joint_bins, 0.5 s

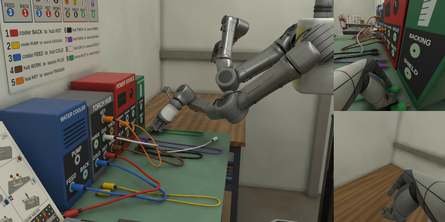R joints 57 -5 49 131 -42 -116 6, 504 -443 292, 37 21 -91, 43 -90 -3, 18, tips 15 27 134, 16 75 136, 7 47 80, -11 43 71. L joints 49 -1 -57 57 -6 -100 160, 737 20 16, 61 -2 -79, 1 -100 3, 8, tips 16 -33 134, 16 -67 135, 7 -47 81, -11 -44 72. Torso joints 740. Base. Camera 330 1410 507, 22 -94 -27, -97 -23 0

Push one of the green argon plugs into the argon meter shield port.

128 128 128 128 128 128 128 43 128 128 128 128 128 128 128 128 128 128 128 128 128 128 128 128 128 128 128 0 129 119 127 129 134 127 128 128 128 128 128 128 128 128 128 128
